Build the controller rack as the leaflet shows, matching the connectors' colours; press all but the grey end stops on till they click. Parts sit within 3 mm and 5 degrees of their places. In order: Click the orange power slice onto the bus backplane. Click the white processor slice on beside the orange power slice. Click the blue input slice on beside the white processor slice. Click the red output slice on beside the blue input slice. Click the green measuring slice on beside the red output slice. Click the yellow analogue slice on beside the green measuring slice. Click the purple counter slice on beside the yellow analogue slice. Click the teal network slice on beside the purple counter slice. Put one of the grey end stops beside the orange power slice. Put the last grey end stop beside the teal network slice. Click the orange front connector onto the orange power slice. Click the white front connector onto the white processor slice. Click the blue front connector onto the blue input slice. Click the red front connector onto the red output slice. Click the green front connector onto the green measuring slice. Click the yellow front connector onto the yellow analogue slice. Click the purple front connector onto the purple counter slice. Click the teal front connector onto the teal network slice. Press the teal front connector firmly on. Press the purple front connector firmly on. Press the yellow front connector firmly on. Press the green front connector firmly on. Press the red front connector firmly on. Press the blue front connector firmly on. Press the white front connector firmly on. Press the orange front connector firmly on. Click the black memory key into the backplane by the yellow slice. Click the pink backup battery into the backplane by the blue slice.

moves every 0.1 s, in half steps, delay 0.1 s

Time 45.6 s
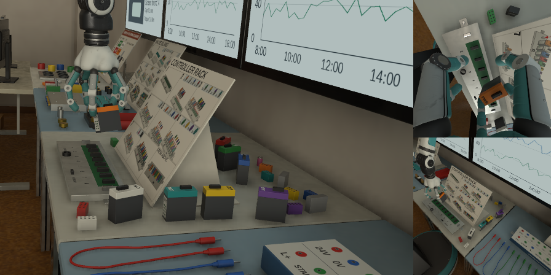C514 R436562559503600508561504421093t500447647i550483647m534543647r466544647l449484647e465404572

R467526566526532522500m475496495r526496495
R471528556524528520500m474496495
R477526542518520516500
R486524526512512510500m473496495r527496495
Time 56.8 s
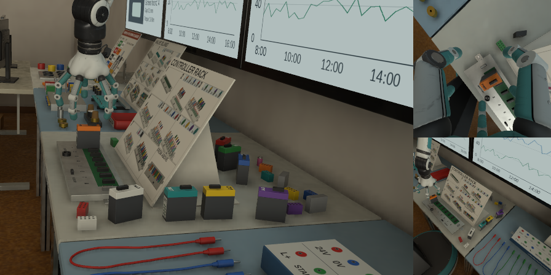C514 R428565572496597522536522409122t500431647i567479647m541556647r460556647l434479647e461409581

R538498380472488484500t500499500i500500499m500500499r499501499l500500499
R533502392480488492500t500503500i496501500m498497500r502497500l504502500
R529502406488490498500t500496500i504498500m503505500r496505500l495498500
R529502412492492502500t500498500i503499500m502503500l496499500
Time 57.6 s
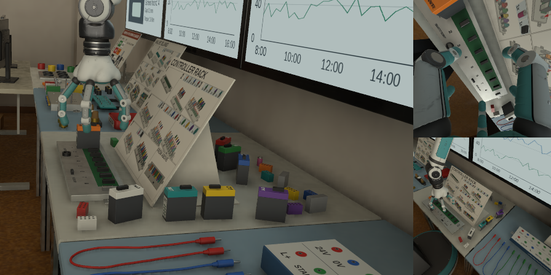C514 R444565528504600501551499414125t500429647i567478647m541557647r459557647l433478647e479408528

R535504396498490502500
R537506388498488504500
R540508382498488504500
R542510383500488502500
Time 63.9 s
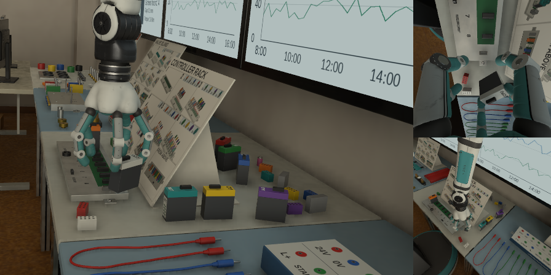C514 R459571485500600500587500450093t500447647i550484647m534544647r466543647l449484647e465407481

R475494566500426500500m483495498r517496498
R475496566500426500500
R475498566500426500500m482495498r518496498
R475498566500426500500m482496497
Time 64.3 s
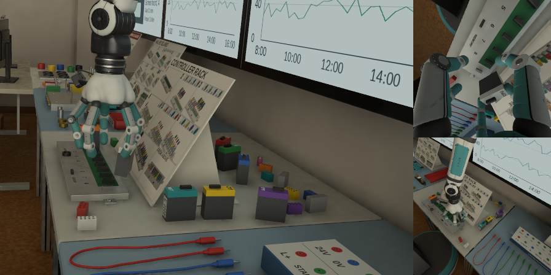C514 R454570499500600500600500505093t500447647i550484647m534543647r466543647l449484647e471407492

R475498566502426500500r519496497
R475498566502426500500m481496497
R475498564504426500500r520496497
R475498564506426500500m480496497
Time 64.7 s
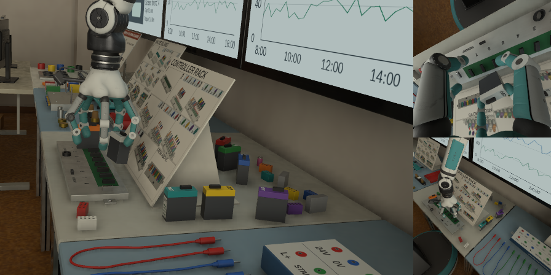C514 R449570514500600500581500558093t500447647i550484647m534543647r466544647l449484647e477410507

R475498564508426500500r521496497
R475500564510428500500
R477502564512428500500m479496497r522496497
R475504564514428498500m479496496
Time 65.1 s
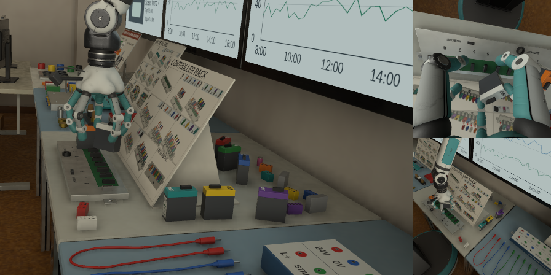C514 R444570528498600504537497593093t500447647i550484647m534543647r466544647l449484647e480412524

R475506562514430496500m478496496r523496496
R479510554512438496500
R483514546510448496500m477497496r524496496
R486518534508462498500
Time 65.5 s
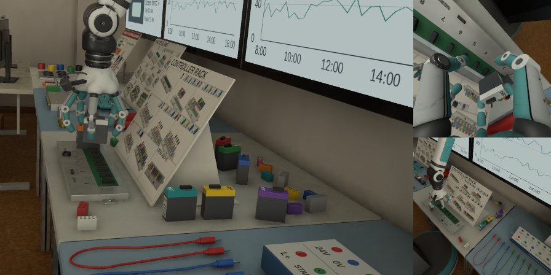C514 R439572542495599512485488598093t500447647i550484647m534543647r466544647l449484647e479415540

R490520520504476498500r525495496
R494516508502488498500m476497496
Rr526495496
R498500498
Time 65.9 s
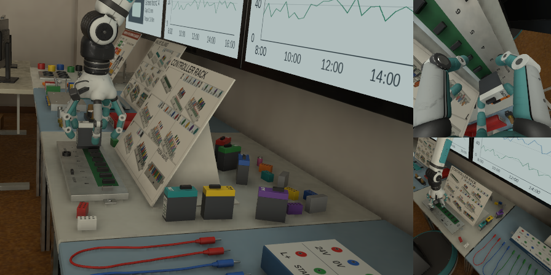C514 R437576548494599514464485592093t500447647i550484647m534543647r466544647l449484647e478420548

Rm475497495r527495495
hold
Rm474497495r528495495
hold
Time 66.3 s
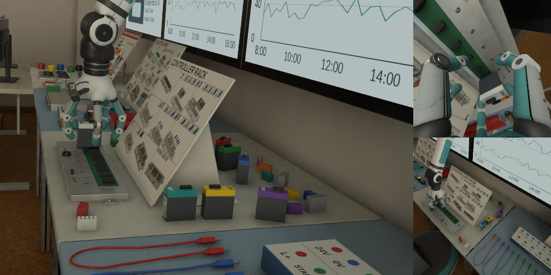C514 R437576548494599514464485592093t500447647i550484647m534543646r466543647l449484647e479421548

Rm473496495
Rr529495494
Rm472496495
R500500498r530495494
R500500496
R500498496m471496495
Rm470496495r531495494
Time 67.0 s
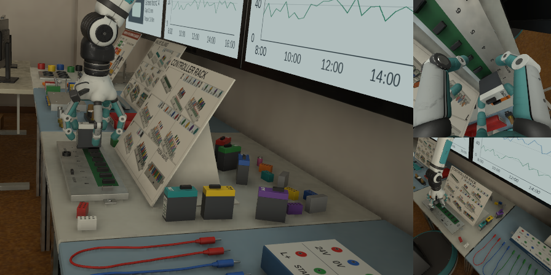C514 R437577548494599514464485592093t500447647i550484647m534544647r466544647l449484647e479421548

Rm470496494r531495493
hold
Rm469495494r531494493
R500500500m468495493
R502500502500502498500r532494493
Rm467495493
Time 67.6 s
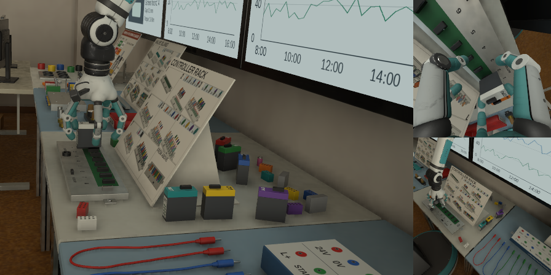C514 R437576548494599514464485592093t500447647i550484647m534544647r467544647l449484647e479421548

R498502500
R498504498m467494492r533494492
R500504498m466494492
R500506498
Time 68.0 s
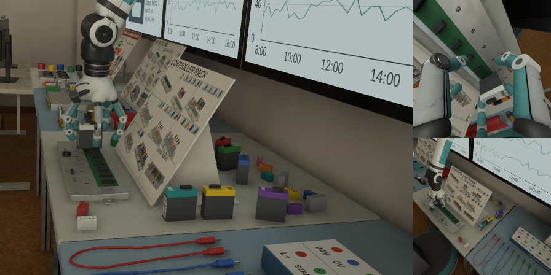C514 R437577548495599514465485593093t500447647i550484647m534544647r467544647l449484647e478422549

R498506498
R498506498m465493492r534493492
Rm465493491
Rm464493491
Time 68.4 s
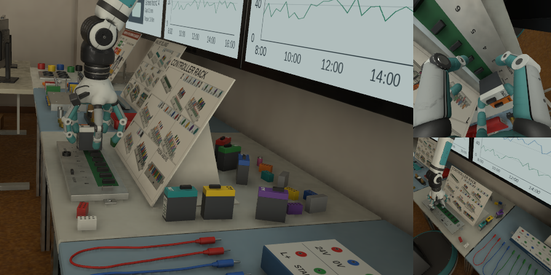C514 R437579548495599514465485592093t500447647i550484647m534544647r467544647l449484647e479423548

Rr535493491
hold
Rm463493490
R500500498r536493491
hold
Rm462493490
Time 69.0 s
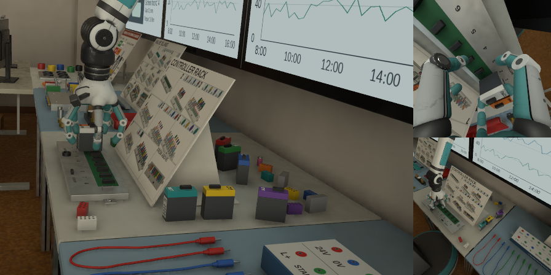C514 R437579548495599514465485592093t500447647i550484647m534544646r467544647l449484647e479423548

Rr537493490
hold
R498502498m461493490r537492490
R498508498m461493489
R500514498m460493489r538492490
R500516498
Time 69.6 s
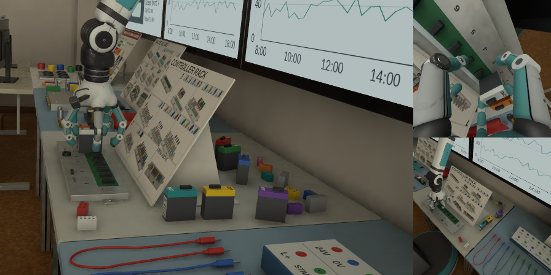C514 R437580548495599514465485592093t500447647i550484647m534544646r467544646l449484647e479425548

R500518498m460493489r538492490
R500518498m459493489r539492490
R500518498r539492490
R500514498r540491490
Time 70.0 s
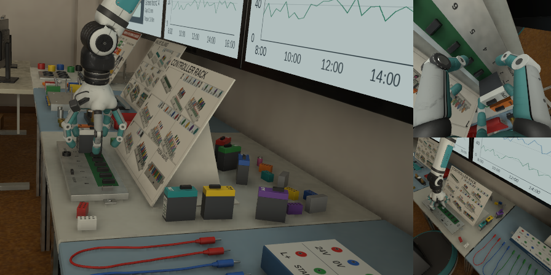C514 R437581548494599516465483592093t500447647i550484647m533544645r466544646l449484647e479426546

R500504498m459492490
R500494498
R500488498r541491490
R500486498m458491489r541491489
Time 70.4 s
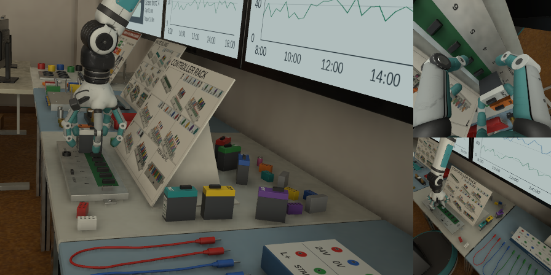C514 R437581548495599515465484592093t500447647i550484647m534544646r466544646l449484647e479425546

hold
Rr542491488
Rr542491488
Rr542491487
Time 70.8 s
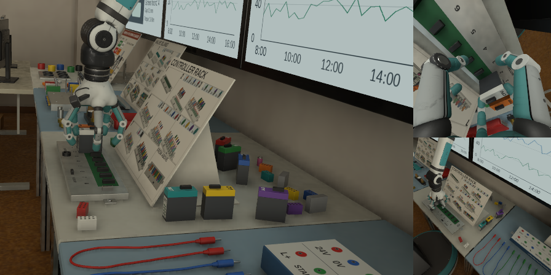C514 R437580548495599513465486593093t500447647i550484647m534543647r467544647l449484647e479424549

Rm457491487
Rm457490487
Rt500498500i502499500m458491487r541491487l498499500
R500498494t500497500i503499500m459493488r541492487l497499500
R502502490t500498500i502499500m458492487l498500500
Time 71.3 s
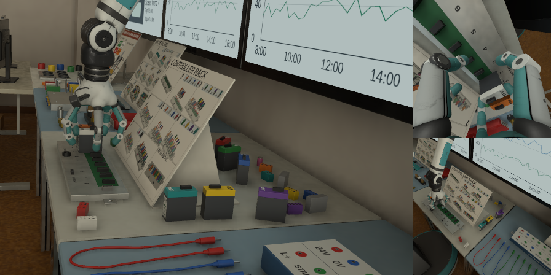C514 R437580548496599513465487593093t500446647i551483647m534544647r467544647l449483647e478424550

R502502488t500496500i504499500m460495488r540494488l496499500
R504502488t500499500i502500500m460492488r540492487l499500500
R504502488t500496500i505499500m462494489r539494489l496498500
R504500488t500498500i502499500m462492489r539491488l498499500
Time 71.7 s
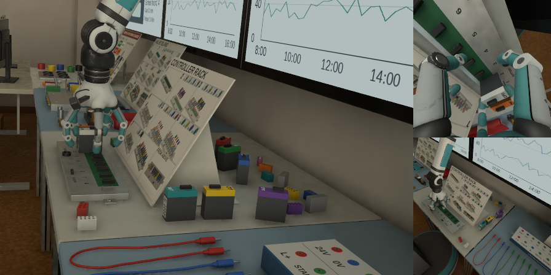C514 R438581547495599514465485592101t500443647i554483647m533549647r466549647l446483647e479425546

R504500488t500495500i505498500m464493491r538493490l495498500
R504500488t500498499i502499499m464490490r538490489l498499499
R504500488t500495500i505498500m465492492r536491491l495499500
R504500488t500498500i502499500m465490492r537488491l498499500
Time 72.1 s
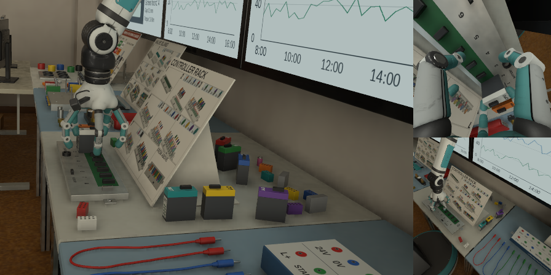C514 R438581545495599514465485592110t500439646i558481647m533554646r466555646l442481647e480425543

R504498488t500495500i505498500m466491493r535490492l495498500
R504498488t500498500i501500500m466489493r536487492l498499500
R504500486t500496500i504499500m468490494r535489494l495499500
R504500486t500494500i506498500m471491496r532490496l493498500
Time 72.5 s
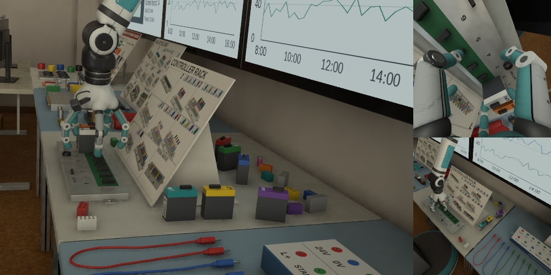C514 R438581544495599513465486592118t500435647i561480647m533559646r466559645l439480647e480425541

R504498488t500493500i507498500m472490497r531489497
Rm473489498r530487497
Rt500498500m474487498r529486497
Rm475486499r528484498
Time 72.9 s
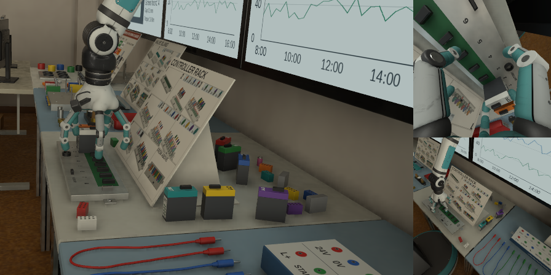C514 R439581543495599514465486592128t500428647i568478647m534564646r466564646l432478647e480425539

Rm476485499r527484498
Rm477484499r525483498
Rm478484499r524483498
Rm479484499r523482499
Rm481483499r522482499
Rm482483499r521481499
Rm483483499r520481499
Rm484483499r519481499
Rm485483500r518481499
Rm486483500r516481499
Rm487483500r515481499
Rm488484500r514481499
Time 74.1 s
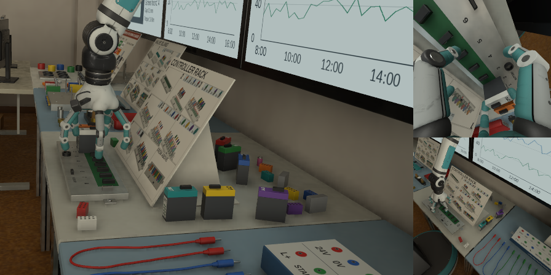C514 R439581543495599514465485592124t500428647i568478647m535560647r466561647l432478647e480425539

Rm490485500r513483499
Rm491486500r511484499
Rm493488500r510486500
Rm495490500r508488500
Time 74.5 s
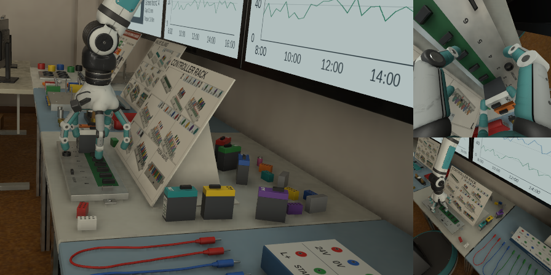C514 R439581543495599514465485592118t500428647i568478647m535554648r466555647l432478647e481425539

Rm496491499r506489500
Rt500498500i502499500m499496500r503493500l497499500
Rm502502500r499500500
Rm509512500r490512500l498499500
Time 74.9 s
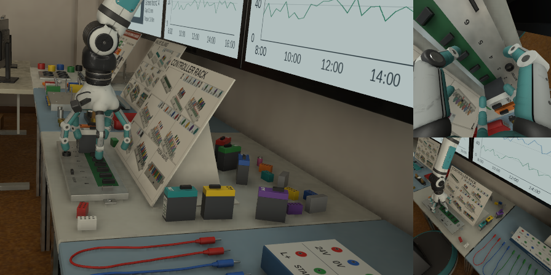C514 R439581543495599514465485593105t500428647i569478647m532545647r470544647l432478647e481425538

Rm509512500r488514500
Rm508510499r490512499
hold
hold
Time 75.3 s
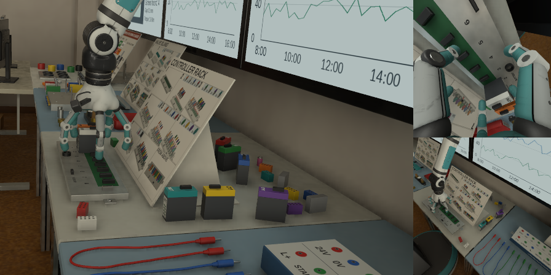C514 R439581543495599514465485592127t500426647i570477647m542557648r459557648l430477647e481425539

hold
Rm500501500
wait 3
R498482498
R498464502t500502500i499500500m499499500r501499500l501500500
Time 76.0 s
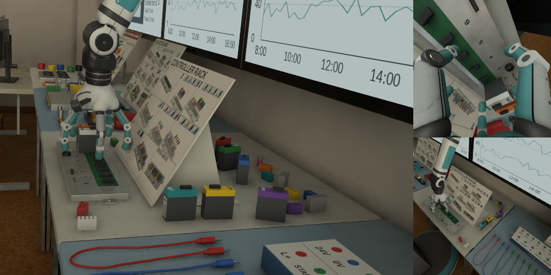C514 R439581543495599514465485592131t500426647i570477647m543560647r457559647l430477647e481425539

R500456516498508500500t500501500
R498458532494516500500t500507501i491503501m495492501r506492501l509503501
R495464550492522500500t500501500i500501500m500499500r501499500l500501500
R495472564488528500500t500501500i498501500m499498500r502498500l502501500
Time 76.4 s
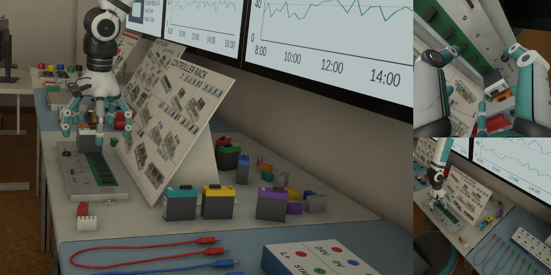C514 R439573546496599512471487595127t500428647i568478647m542558647r458558647l432477647e478416547

R497476574488532500500t500507500i490503500m493491500r506491500l510504500
R497480582488536498500t500499499i501500499m500501499r499502499l499500499
R497480586488538498500
R499480600492542500500
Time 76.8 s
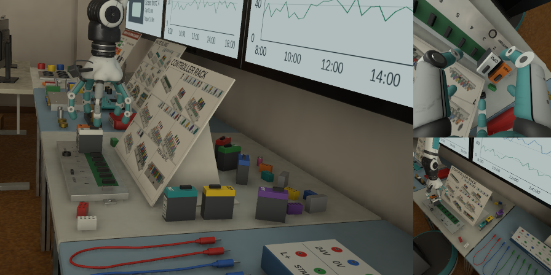C514 R439567562499600503494497600113t500434647i561480647m538552647r463551647l439480647e463407577

R501480614498544500500t500498500i503499500r498503500
R509482616500532500500m501501500l499499500
R519486612498514500500
R535496592500506502500
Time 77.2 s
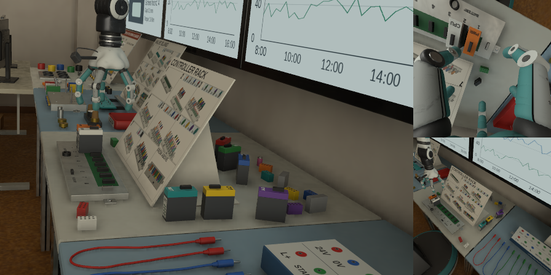C514 R439563587500600499524501597126t500429646i567478647m541557646r459557646l433478646e444399593

R553506571500506502500
R581514549498516502500
R604520535498528502500
R616522521498540502500
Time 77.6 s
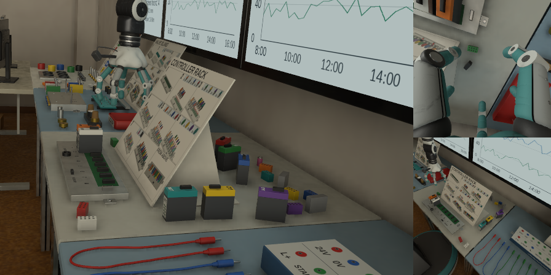C514 R451565604498600497531503595126t500429646i568478647m542557646r459558647l432478646e444401594

R620524512496550502500
R620520494494556502500
R618516474496560500500
R611510451498558500500
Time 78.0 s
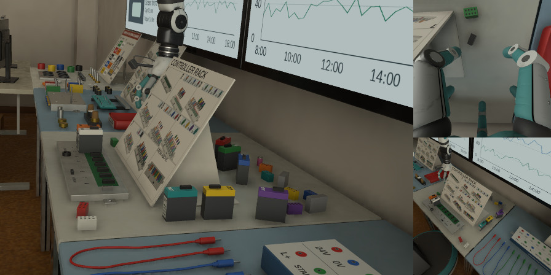C514 R477570607494600495563508577126t500429646i567478647m542557646r459558647l432478646e456411587

R603504431498554500500
R591496415496550498500
R579490405496546500500
R563488399498538502500
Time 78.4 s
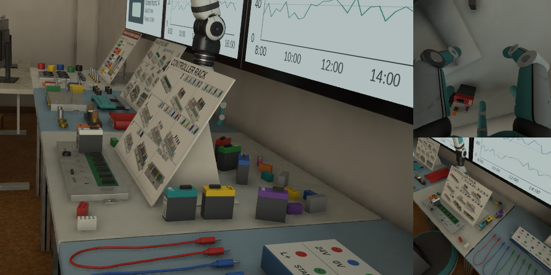C514 R500571593492600495589509544126t500429646i567478647m542557646r459558647l432478646e468417573

R547486395498532502500
R535486386498528502500
R530488380498526506500
R524492378500524510500
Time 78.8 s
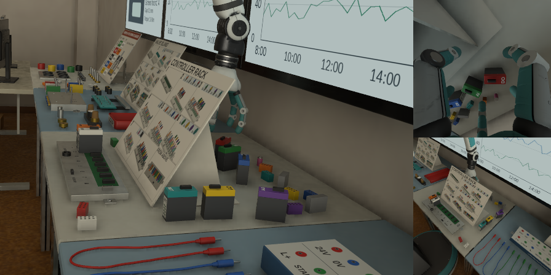C514 R512569570489599497598512519126t500429646i567478647m542557646r459558647l432478646e475416557

R521496382502522510500
R519500398502520510500
R513506416500516512500
R509512442500510510500
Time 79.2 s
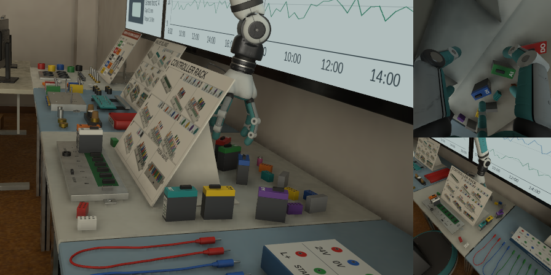C514 R517568546480598501598520502126t500429646i567478647m542557646r459558647l432478646e480418539

R504514464500506506500
R500510482498504502500
R500502494
hold
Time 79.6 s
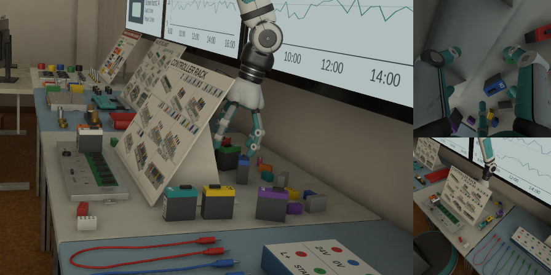C514 R519571536475597502597525496126t500429646i567478647m542557646r459558647l432478646e481423532

R498498500500500500500
R498498500
hold
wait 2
R496512502500498498500
